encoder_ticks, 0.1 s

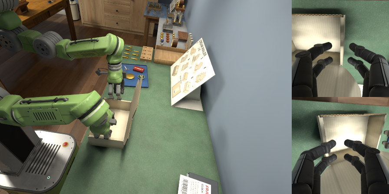R joints -1 9 72 26 73 -133 -34, 582 -91 943, 0 40 -92, 0 92 40, 16, tips 18 -16 147, 18 16 147, -18 16 147, -18 -16 147. L joints -7 2 77 30 52 -130 -34, 581 111 933, 9 -10 -99, 0 99 -10, 36, tips 18 26 147, 18 -26 147, -18 -25 146, -18 25 146. Torso joints 694. Base. Camera 716 -446 1495, 1 71 -70, 99 10 12
2040,2147,2864,2348,2883,536,1664,16,18,-16,147,18,16,147,-18,16,147,-18,-16,147,1966,2075,2924,2389,2641,573,1656,36,18,26,147,18,-26,147,-18,-25,146,-18,25,146,694,0,0,2048

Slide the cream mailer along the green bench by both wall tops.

2045,2150,2847,2351,2880,548,1649,16,19,-16,147,18,17,147,-18,16,147,-18,-17,147,1995,2090,2920,2360,2717,582,1646,27,18,20,147,18,-20,147,-18,-21,146,-18,21,146,694,0,0,2048
